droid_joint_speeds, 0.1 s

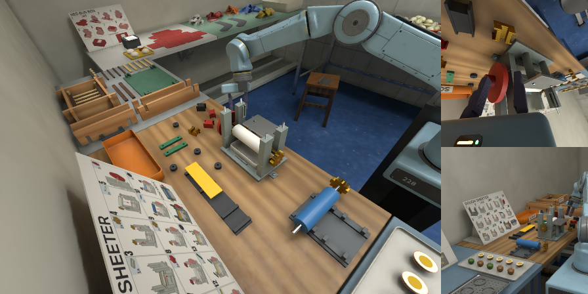R joints 73 63 16 51 -22 96 -144, 369 -568 117, 22 35 -91, -76 65 6, 42. Torso joints 540. Base. Camera 816 -103 539, -41 -59 -70, -78 62 -6

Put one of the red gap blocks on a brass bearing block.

[-0.23, 0.32, -0.12, -0.56, -0.38, -0.14, -0.38, 0.42, -0.001, 0.000, 0.000, 0.00]
